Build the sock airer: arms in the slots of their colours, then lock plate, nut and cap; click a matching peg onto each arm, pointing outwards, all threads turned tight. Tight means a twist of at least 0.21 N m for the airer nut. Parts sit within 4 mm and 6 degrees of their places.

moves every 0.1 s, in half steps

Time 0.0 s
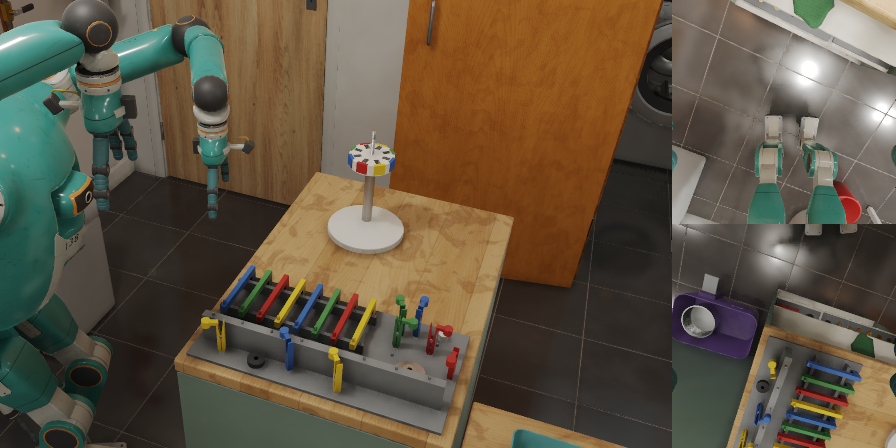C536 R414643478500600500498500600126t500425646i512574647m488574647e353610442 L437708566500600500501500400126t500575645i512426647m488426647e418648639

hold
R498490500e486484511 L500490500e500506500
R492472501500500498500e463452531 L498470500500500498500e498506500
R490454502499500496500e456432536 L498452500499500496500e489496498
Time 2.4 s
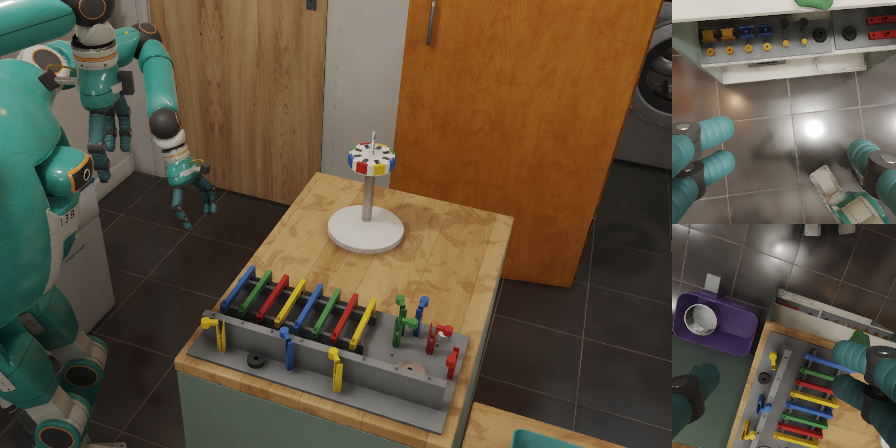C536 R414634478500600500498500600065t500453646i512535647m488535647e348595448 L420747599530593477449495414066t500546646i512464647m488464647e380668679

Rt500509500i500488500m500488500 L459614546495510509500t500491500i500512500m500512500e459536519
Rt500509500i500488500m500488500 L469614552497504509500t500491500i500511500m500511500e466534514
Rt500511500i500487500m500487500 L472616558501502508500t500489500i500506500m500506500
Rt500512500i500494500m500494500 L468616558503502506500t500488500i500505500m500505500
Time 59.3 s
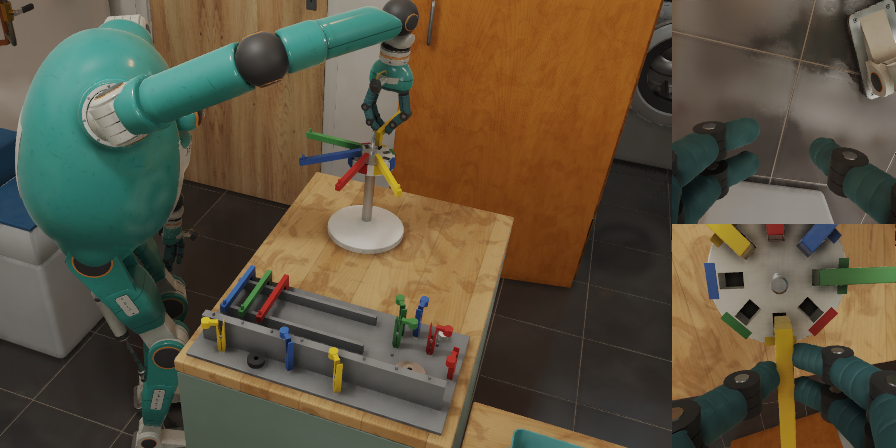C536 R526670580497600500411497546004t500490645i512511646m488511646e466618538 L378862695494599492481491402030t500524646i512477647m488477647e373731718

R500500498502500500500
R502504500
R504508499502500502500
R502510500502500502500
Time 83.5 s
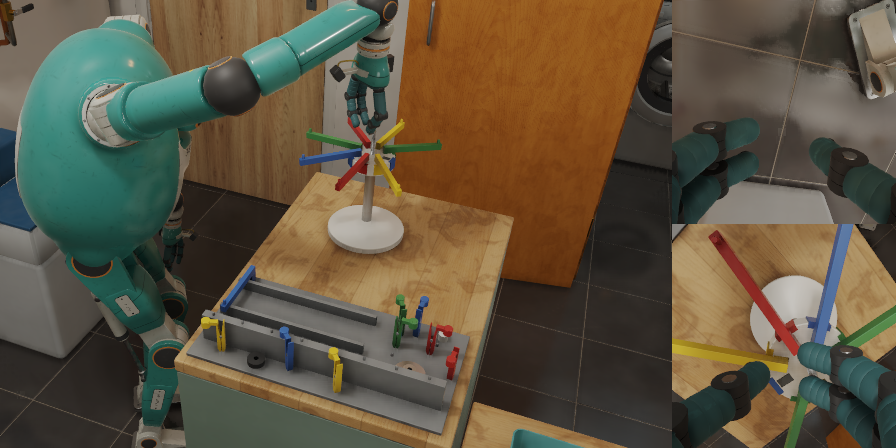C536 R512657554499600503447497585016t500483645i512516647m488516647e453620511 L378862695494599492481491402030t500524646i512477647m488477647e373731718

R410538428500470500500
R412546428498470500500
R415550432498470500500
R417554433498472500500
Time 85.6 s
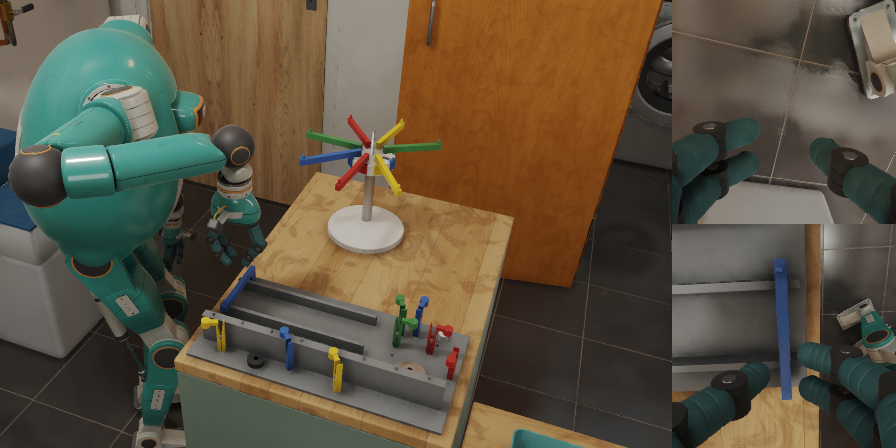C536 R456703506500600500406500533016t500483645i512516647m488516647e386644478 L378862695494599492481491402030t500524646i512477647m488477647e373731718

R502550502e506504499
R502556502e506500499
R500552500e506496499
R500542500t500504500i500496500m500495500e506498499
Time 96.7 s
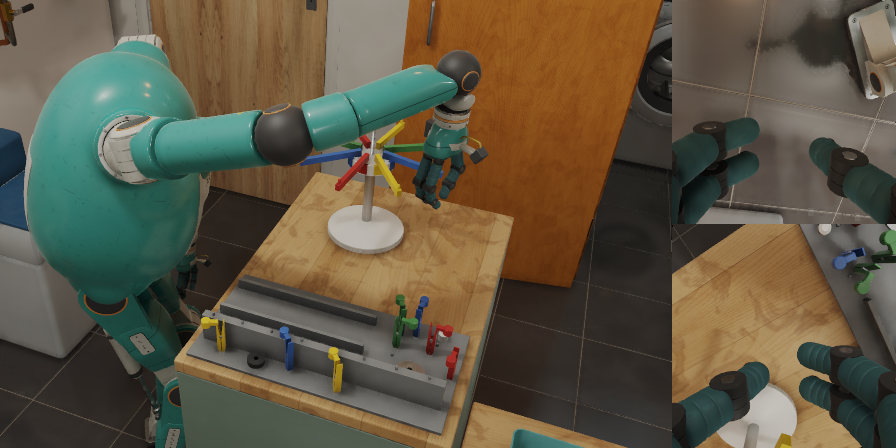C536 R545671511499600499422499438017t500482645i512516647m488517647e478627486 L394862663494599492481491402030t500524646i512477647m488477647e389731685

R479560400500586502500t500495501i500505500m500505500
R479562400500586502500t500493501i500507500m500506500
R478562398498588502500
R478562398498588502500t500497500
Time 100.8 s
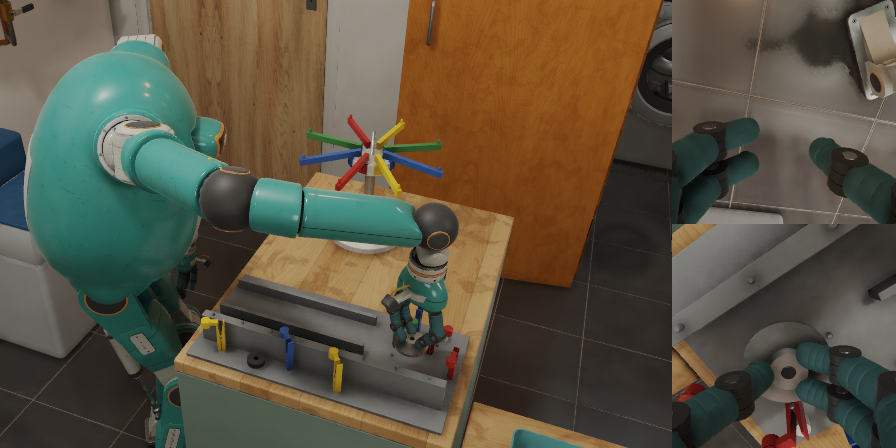C536 R534704463498600503433497574012t500485645i512515646m488514646e460639461 L394862663494599492481491402030t500524646i512477647m488477647e389731685

R491402566500484500500
R489410579500482502500
R491420589500478502500
R492428595500476500500
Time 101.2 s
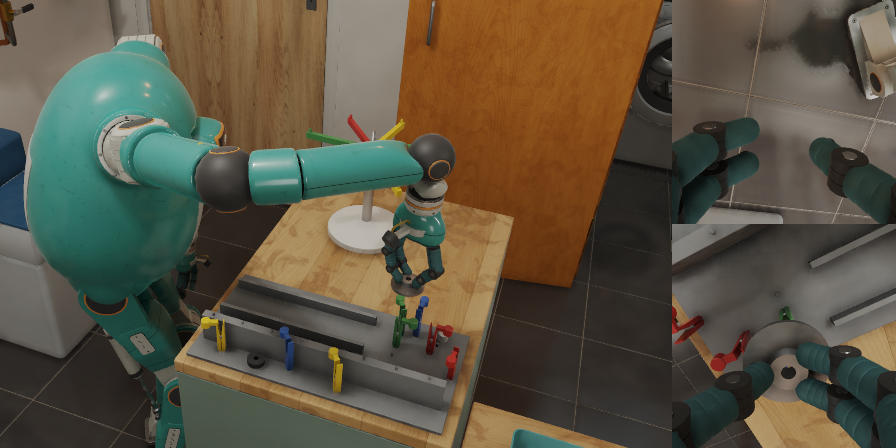C536 R532684479498600502424497565012t500485645i512515646m488514646e459632463 L394862663494599492481491402030t500524646i512477647m488477647e389731685

R489436599500476500500
R488440604500476500500
R488446606500474502500e526472532
R488450608500474502500e527470540
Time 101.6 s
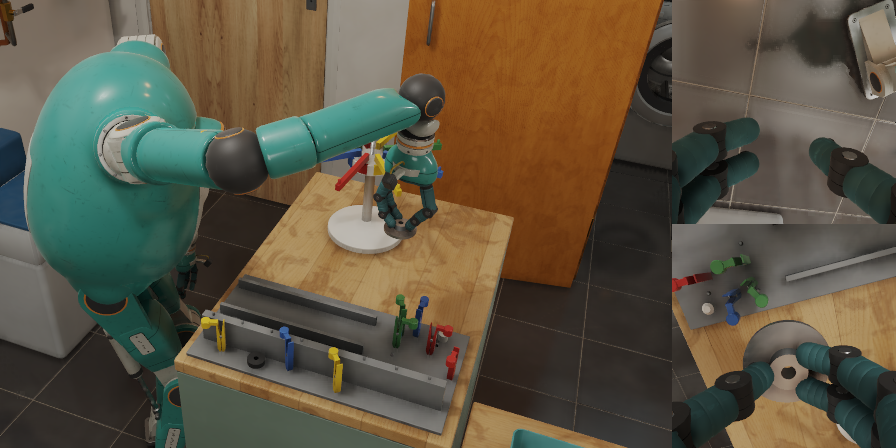C536 R529671501498600501413498550012t500485645i512515646m488514646e463627468 L394862663494599492481491402030t500524646i512477647m488477647e389731685

R489454612500474500500e530472543
R487456612500472500500e531474547
R487462614500472500500
R487466614502472500500
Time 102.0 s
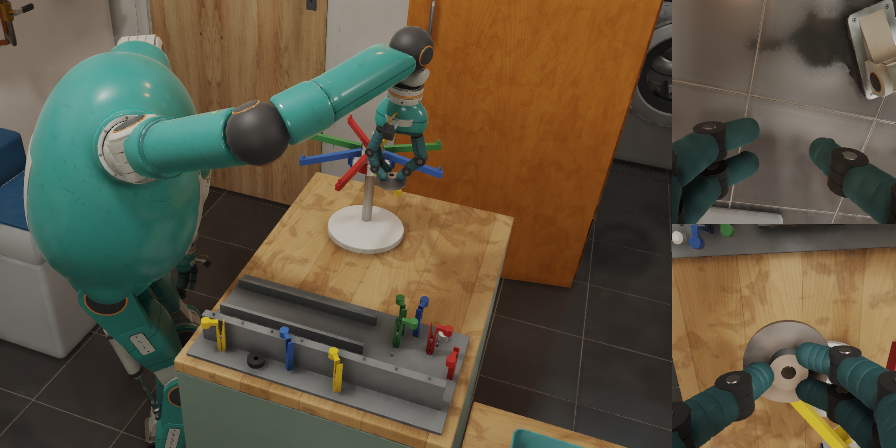C536 R526662525498600500405498531012t500485645i512515646m488514646e470621479 L394862663494599492481491402030t500524646i512477647m488477647e389731685

R488470616500472500500
R488472616500472500500
R488478616502472500500
R489486612502472500500e525482573
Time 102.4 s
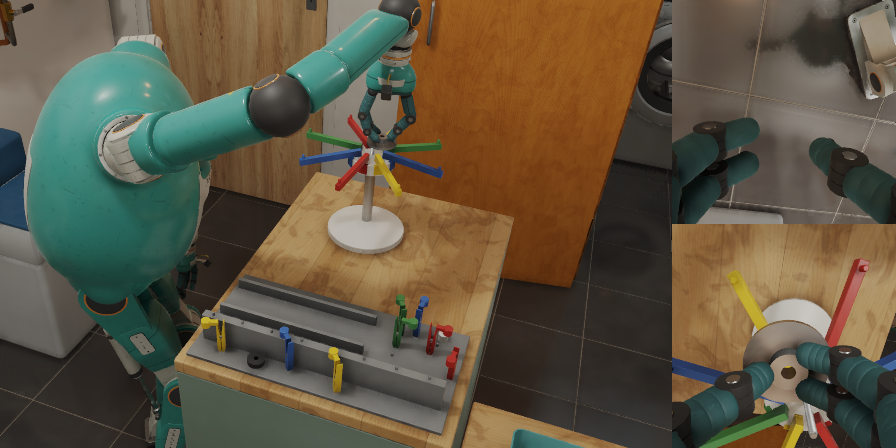C536 R522656549498600500401498511012t500485645i512515646m488514646e477617494 L394862663494599492481491402030t500524646i512477647m488477647e389731685

R491494597500476500500
R491502579500482500500
R493508552502488500500
R496514525502494500500
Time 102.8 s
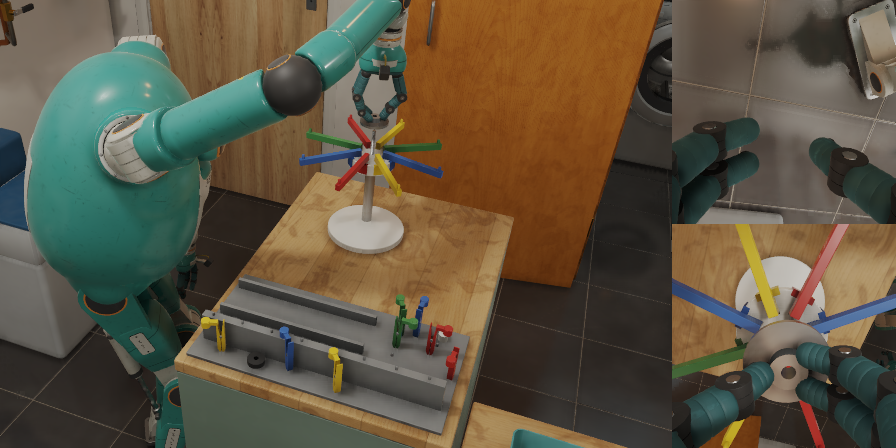C536 R520656567498600500400498496012t500485645i512515646m488514646e480615506 L394862663494599492481491402030t500524646i512477647m488477647e388731686

R499510508
hold
hold
hold
hold
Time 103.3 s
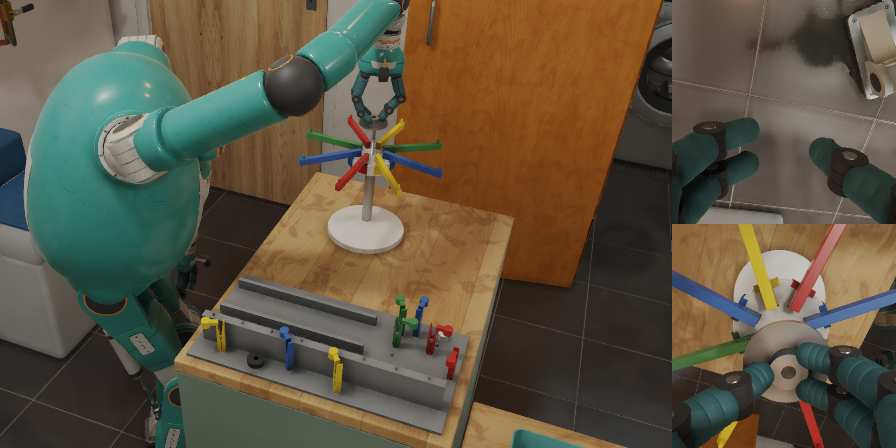C536 R520657568498600500400498496012t500485645i512515646m488514646e481616506 L394862663494599492481491402030t500524646i512477647m488477647e388731686

R502506500
R502510500
R504512499
R504510499
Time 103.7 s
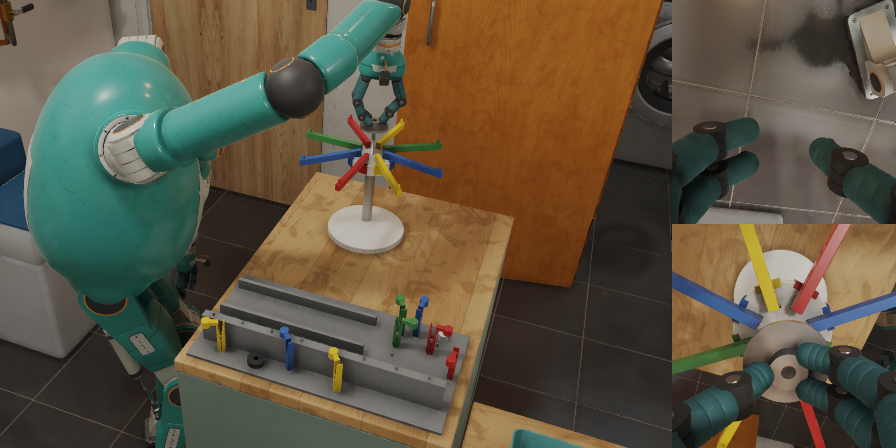C536 R520659568498600500400498496012t500485645i512515646m488514646e481617506 L394862663494599492481491402030t500524646i512477647m488477647e388731686

R502510500
R502510502
R502512500
R500512500
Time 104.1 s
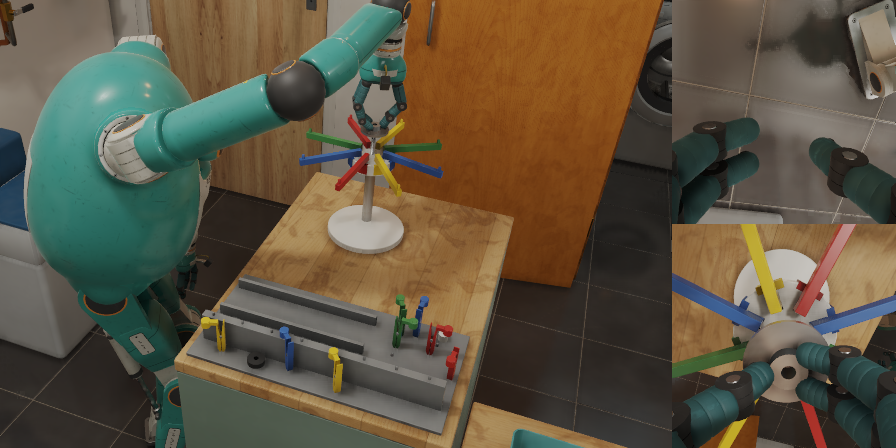C536 R521662568498600500400498496012t500485645i512515646m488514646e482618506 L394862663494599492481491402030t500524646i512477647m488477647e388731686

R500512500
R500510500
R500510500
R500510500
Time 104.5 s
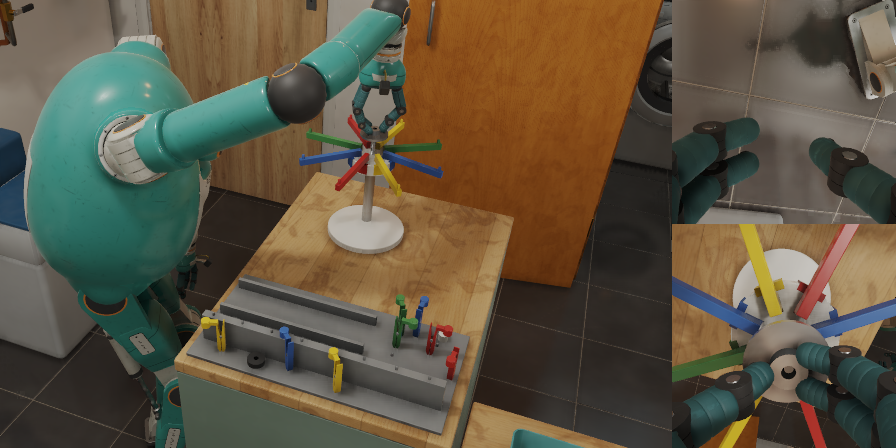C536 R521664568498600500400498496012t500485645i512515646m488514646e482618505 L394862663494599492481491402030t500524646i512477647m488477647e388731686

R500512500
R500510500
R500510500
R500510500
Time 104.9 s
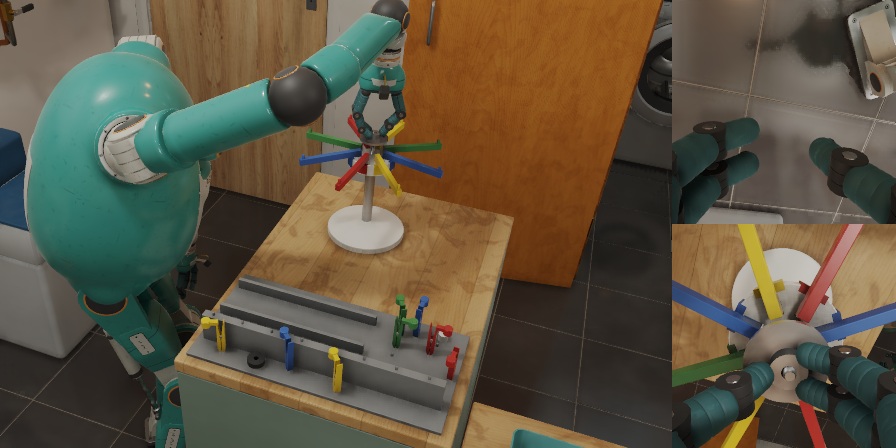C536 R521667568498600500400498496012t500485645i512515646m488514646e482619505 L394862663494599492481491402030t500524646i512477647m488477647e388731686

R500512500i500486495
R500512500
R500512500
R500510500
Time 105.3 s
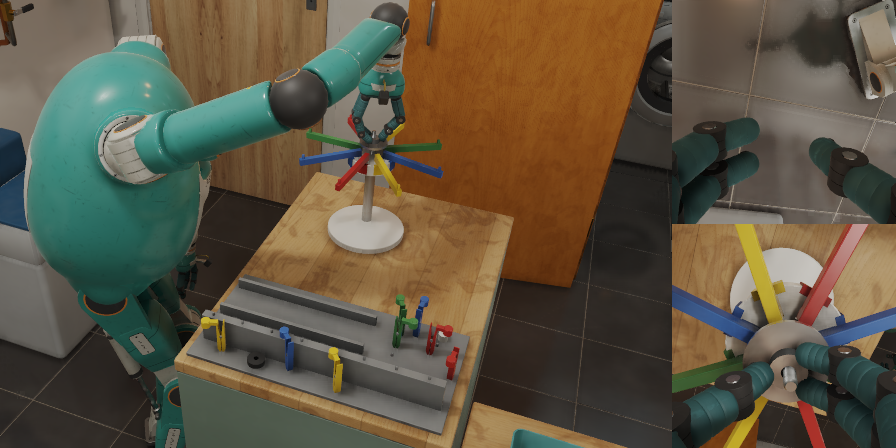C536 R521669568498600500400498496012t500485645i512515646m488514646e483620504 L394862663494599492481491402030t500524646i512477647m488477647e388731686

R500510500
R500510500
R500510500
R500506500
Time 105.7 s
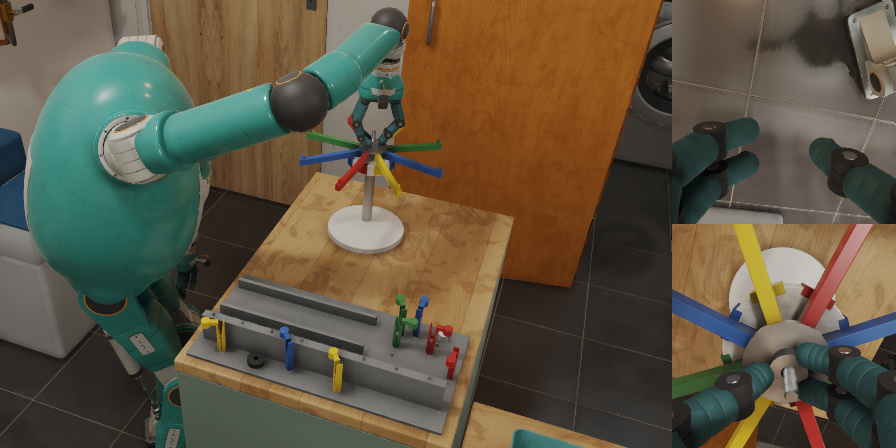C536 R521671568498600500400498496012t500485645i512515646m488514646e483621504 L394862663494599492481491402030t500524646i512477647m488477647e388731686

hold
R500502500
hold
Rt500512495i500488495m500492497
Rt500505498i500495498m500496499
Rt500499500i500501500m500501500
Rt500498500i500502500m500502500
Rt500497500i500503500m500503500
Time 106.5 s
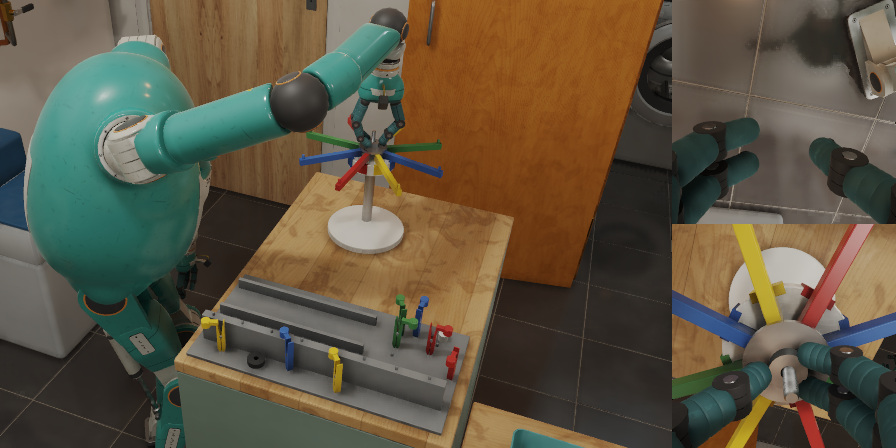C536 R521671568498600500400498496016t500483645i512517647m488516646e483621504 L394862663494599492481491402030t500524646i512477647m488477647e388731686

Rt500496500i500504500m500504500
R500502500t500493500i500506500m500507500
Rt500492501i500506500
Rt500492501i500506500m500504500
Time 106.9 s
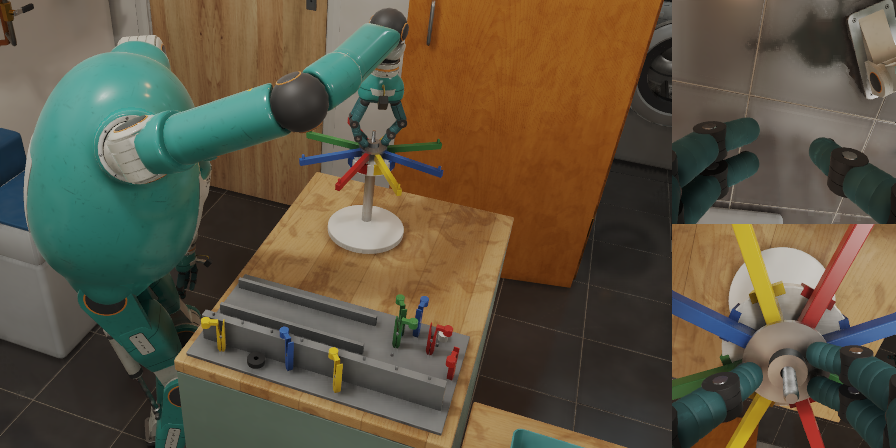C536 R520671568498600500400498496028t500477645i512522646m488522646e483621504 L394862663494599492481491402030t500524646i512477647m488477647e388731686

Rt500494501
hold
Rt500502500i500499500m500499500
R500500500t500510498i500494499m500494499
R500486500t500516495i500489497m500490497
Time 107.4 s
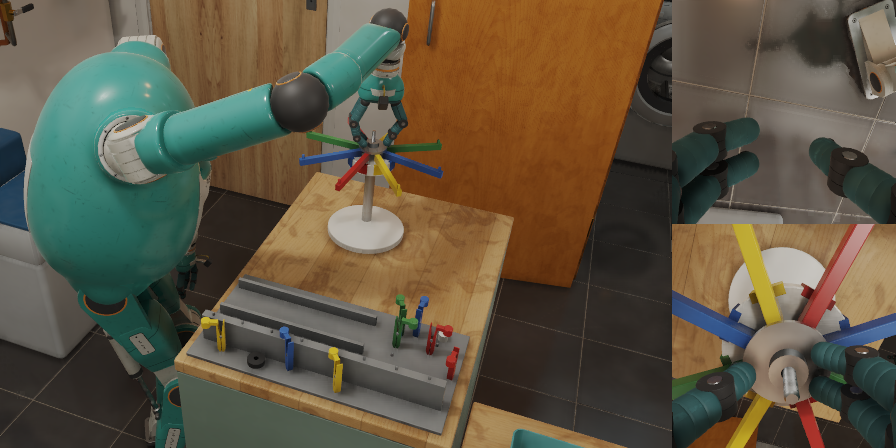C536 R521671568498600500400498496029t500476645i512523646m488522646e483621504 L394862663494599492481491402030t500524646i512477647m488477647e388731686

R498468498t500516495i500488497m500489497
R485454472502502500500t500507497i500494498m500495498
R467454439502506500500t500494502i500504501m500505501
R452474409504508499500t500485504i500511503m500512503e451490407
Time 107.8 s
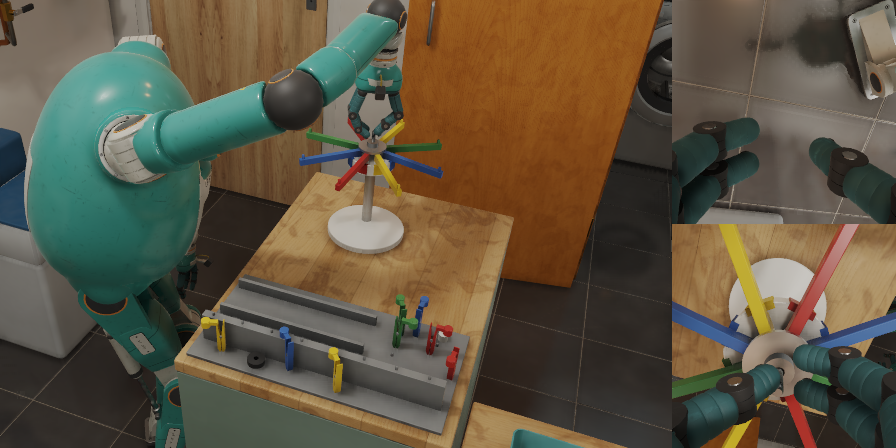C536 R517663562498600501400498498009t500488641i512514644m488514644e479619498 L394862663494599492481491402030t500524646i512477647m488477647e388731686

R445500394506510499500t500485504i500512503m500512503e438502389
R442518388506510501500
R440526391504510501500
R443534392504510501500
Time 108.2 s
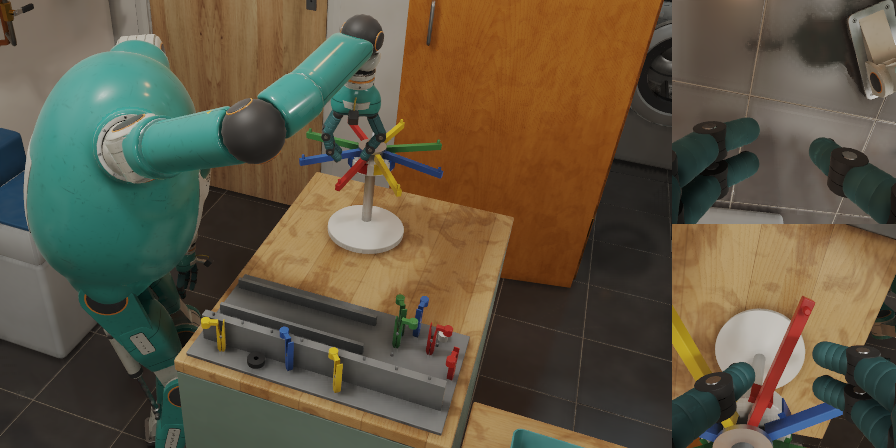C536 R506666538499600505400499505035t500473645i512525646m488525647e465621474 L394862663494599492481491402030t500524646i512477647m488477647e389731685

R443534394504512499500
R443536394504512499500
R443538394504510499500
R445540394504510499500
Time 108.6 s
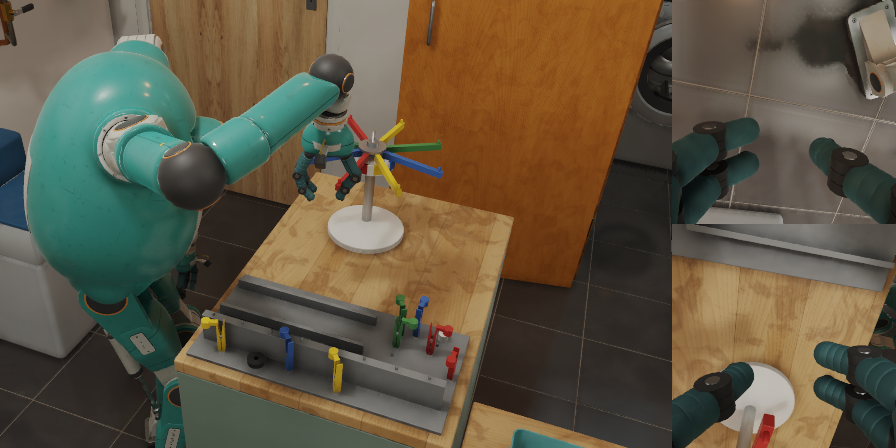C536 R494673516501600509401499513035t500473645i512526647m488526647e444629455 L394862663494599492481491402030t500524646i512477647m488477647e389731685

R445542394504510499500
R443546396504510499500e380546462
R443546396504510499500e382548474
R446548398504510499500
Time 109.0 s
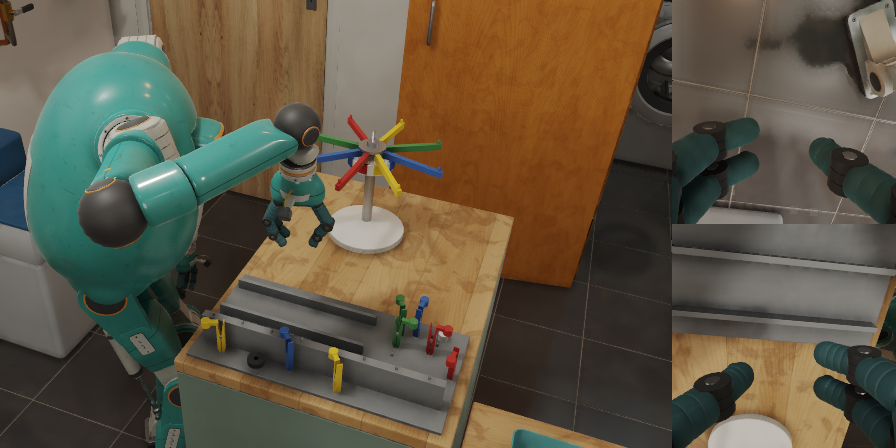C536 R483683493502599513402500520035t500473645i512526647m488526647e419639446 L393862663494599492481491402030t500524646i512477647m488477647e388731686

R446548398504510499500
R446554400504510499500
R448554401504510497500e407534512
R455554415504508497500e425530513
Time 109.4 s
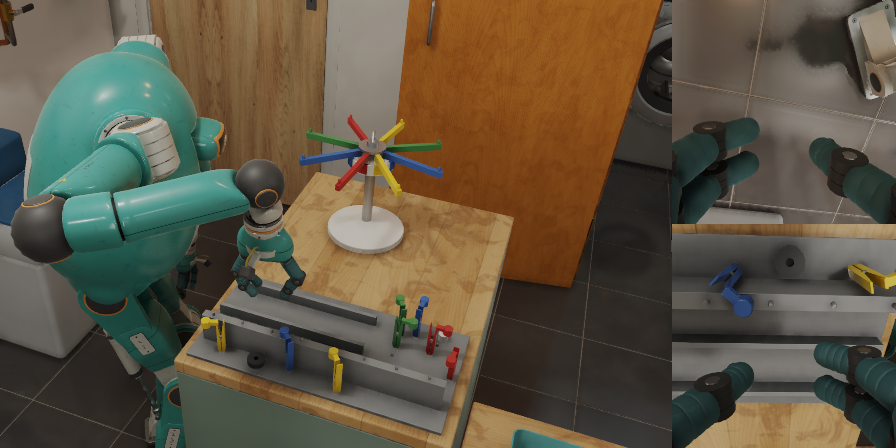C536 R472694471504599516404500527036t500473645i512526647m488526647e396646446 L394862663494599492481491402030t500524646i512477647m488477647e389731686

R464550431502508498500e446522514
R476540453
R488528476500502500500
R496514490
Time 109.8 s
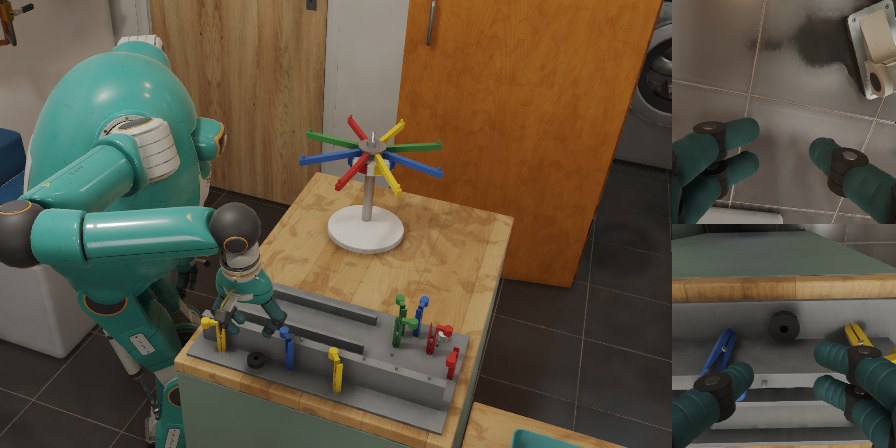C536 R466703460506598518405500531036t500473645i512526647m488526647e388649448 L394862663494599492481491402030t500524646i512477647m488477647e388731686

hold
hold
hold
hold
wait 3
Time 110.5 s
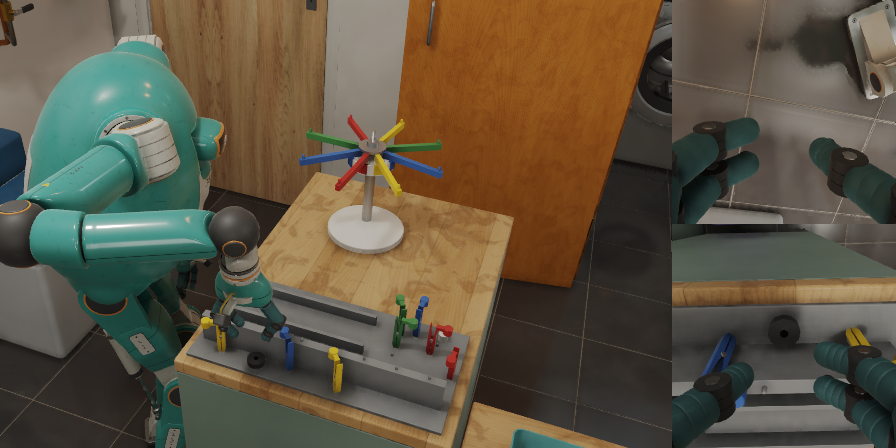C536 R466703460506598517405500531036t500473645i512526647m488526647e387649448 L394862663494599492481491402030t500524646i512477647m488477647e389731686

R503512504e502490500
R505530505500502500500e504480501
R504546510e508476501
R504554511e514468502
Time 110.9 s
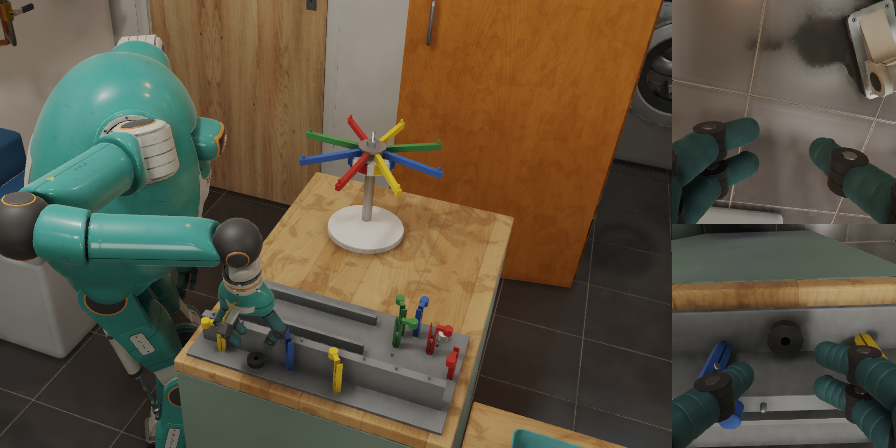C536 R467710461506598518405500531036t500473645i512526647m488526647e388646448 L394862663494599492481491402030t500524646i512477647m488477647e389731685

R506554509e518466501
R505552507500502500500e522472498
R503542508
R501534506t500504500i500496500m500496500
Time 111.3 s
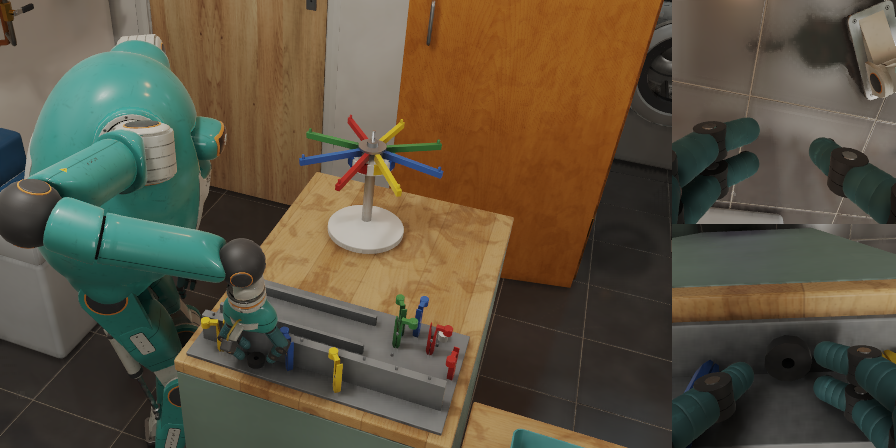C536 R468721463506598518405500532035t500473645i512526647m488526647e392640448 L394862663494599492481491402030t500524646i512477647m488477647e389731685

R501524504t500505500i500495500m500495500
R500514502m500495500
Rt500505500i500495500m500495500
Rt500505500i500495500m500495500
Rt500499500m500499500
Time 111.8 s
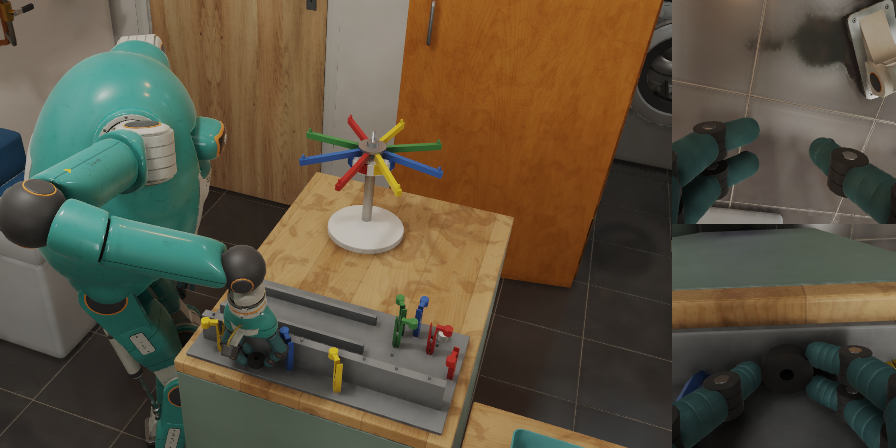C536 R468723464506598518405500532025t500478646i512521647m488521647e394640448 L394862663494599492481491402030t500524646i512477647m488477647e389731685

Rt500503499i500498499m500497499
Rt500510496i500494497m500492497
Rt500517494i500490496m500489496
Rt500517494i500489497m500488496
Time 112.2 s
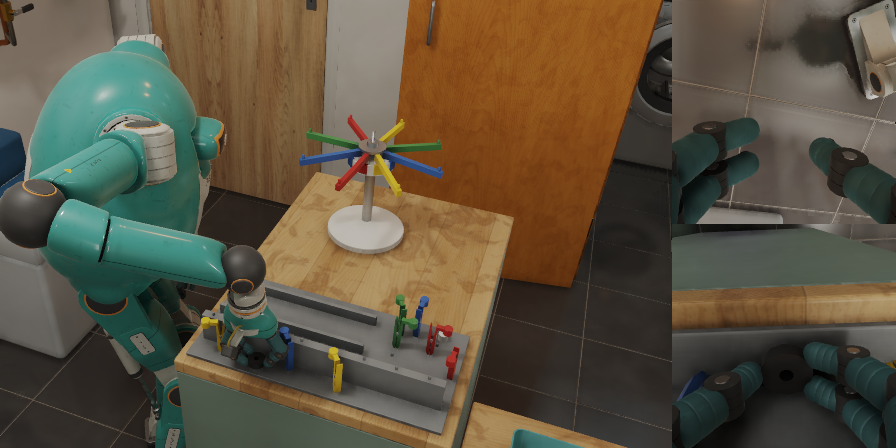C536 R468723463506598518405500532023t500479645i512519646m488519646e394640448 L394862663494599492481491402030t500524646i512477647m488477647e389731685

R498494498i500489497
R497486496m500487496
R495482497t500513495i500491497m500489496
R495482497t500510496i500493498m500491497
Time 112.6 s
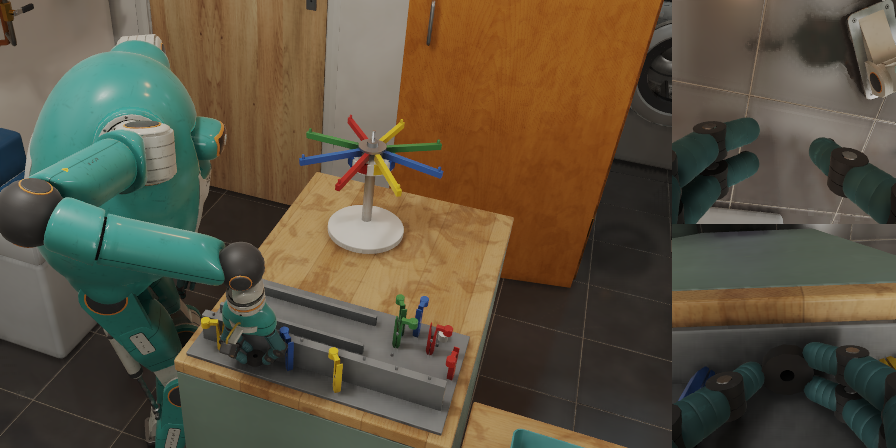C536 R467721463506598518405500532022t500480645i512519646m488520647e392640448 L394862663494599492481491402030t500524646i512477647m488477647e389731685

R495474497
R500458498
R500430500e485504505
R500402502e485504505
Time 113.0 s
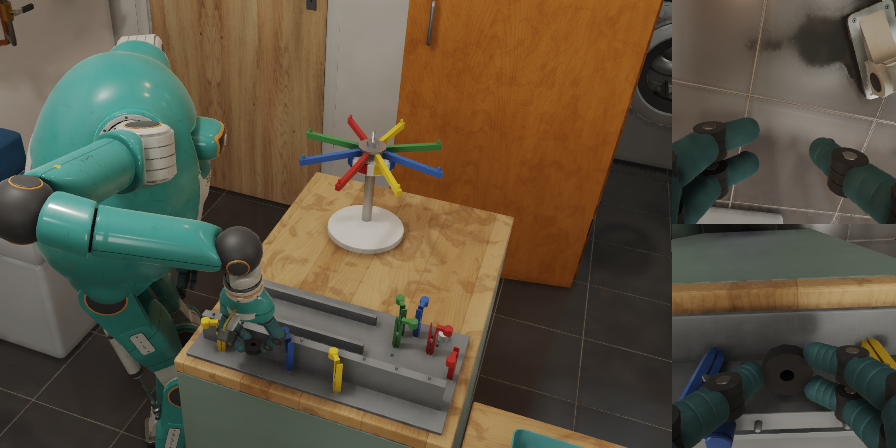C536 R467712462506598518405500532023t500480645i512519646m488520647e389640449 L394862663494599492481491402030t500524646i512477647m488477647e389731685

R500386500t500512496i500492497m500490497e490500504
R503386506502492502500t500513495i500491497m500489496e506498499
R518416535502458502500t500515495i500489497m500488496
R538450566500422500500t500515494i500489496m500487495
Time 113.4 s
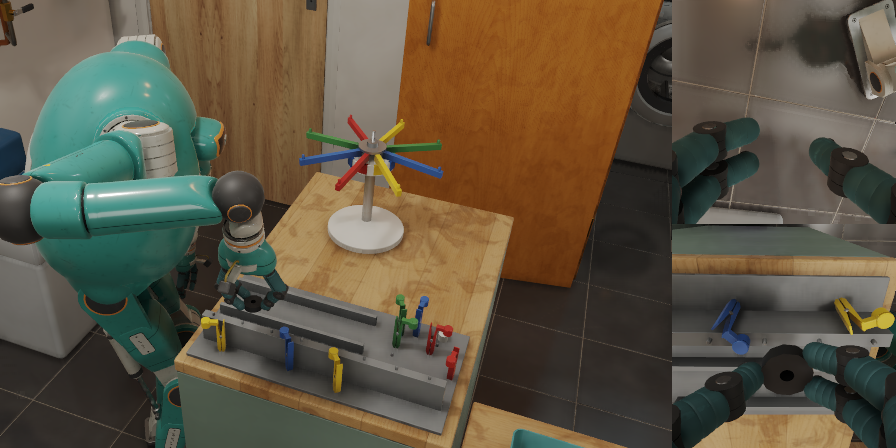C536 R468689465504598519402500521022t500480645i512519646m488520646e391639449 L393862663494599492481491402030t500524646i512477647m488477647e389731685

R549466583500402500500
R549468585500400500500
R547468583500400500500t500510497i500493498m500491498
R545468583500400500500
